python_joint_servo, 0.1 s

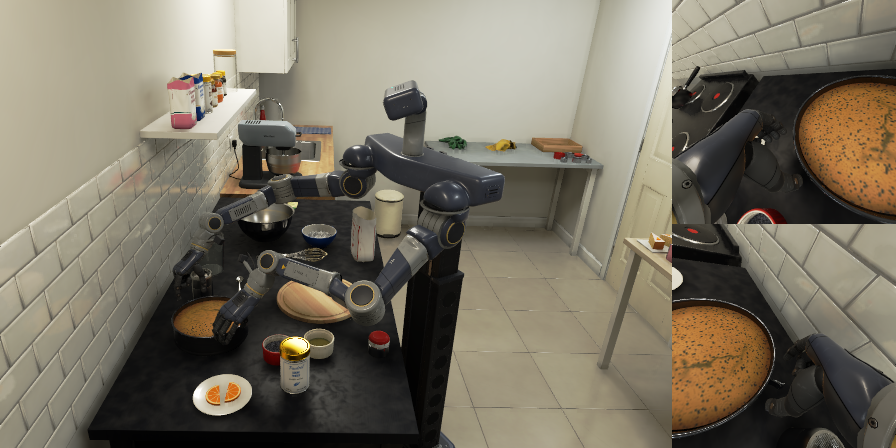R joints 51 74 -93 58 94 -42 -5, 644 -308 85, -3 21 -98, 99 17 1, 46, tips 15 5 125, 15 88 125, 6 44 74, -10 40 66, -21 39 59. L joints 2 61 -74 67 23 -73 83, 599 -57 84, 4 -20 -98, -97 -25 1, 68, tips 15 -6 125, 21 -88 126, 4 -88 125, -12 -89 122, -28 -91 109. Torso joints 696. Base. Camera 971 1124 948, -47 -79 -40, -86 51 3
right.servo_j([0.887, 1.299, -1.624, 1.010, 1.641, -0.738, -0.094])
right.gripper.move(0.046)
right.move_thumb(0.015, 0.005, 0.125)
right.move_index(0.015, 0.088, 0.125)
right.move_middle(0.006, 0.044, 0.074)
right.move_ring(-0.010, 0.040, 0.066)
right.move_little(-0.021, 0.039, 0.059)
left.servo_j([0.042, 1.058, -1.288, 1.175, 0.403, -1.274, 1.448])
left.gripper.move(0.068)
left.move_thumb(0.015, -0.006, 0.125)
left.move_index(0.021, -0.088, 0.126)
left.move_middle(0.004, -0.088, 0.125)
left.move_ring(-0.012, -0.089, 0.122)
left.move_little(-0.028, -0.091, 0.109)
torso.move(0.696)
base.move(0.000, 0.000, 0.000)

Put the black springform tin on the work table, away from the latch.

right.servo_j([0.873, 1.262, -1.646, 0.981, 1.642, -0.697, -0.120])
right.move_middle(0.006, 0.044, 0.073)
right.move_ring(-0.010, 0.041, 0.065)
right.move_little(-0.022, 0.039, 0.059)
left.servo_j([0.028, 1.025, -1.301, 1.131, 0.373, -1.223, 1.463])
left.move_thumb(0.015, -0.005, 0.125)
left.move_index(0.021, -0.089, 0.126)
